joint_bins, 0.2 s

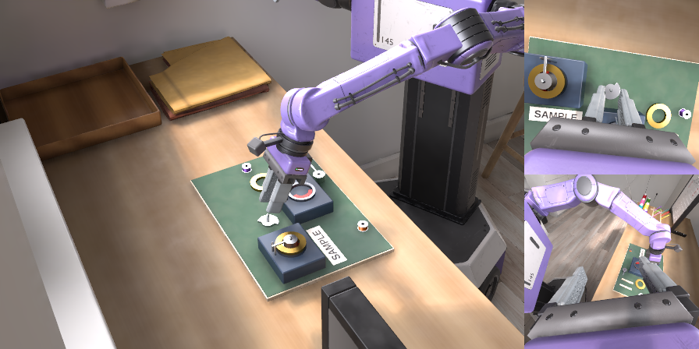R joints 153 77 65 119 130 76 -74, 383 -154 343, 18 84 -51, 95 -2 30, 94. L joints 115 -3 42 50 124 61 -12, 696 6 64, 34 -19 -92, -50 -87 0, 26. Torso joints 562. Camera 1571 716 1025, -60 -50 -62, -60 80 -6

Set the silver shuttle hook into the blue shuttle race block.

128 128 128 128 128 128 128 255 125 128 127 128 127 124 130 71 128
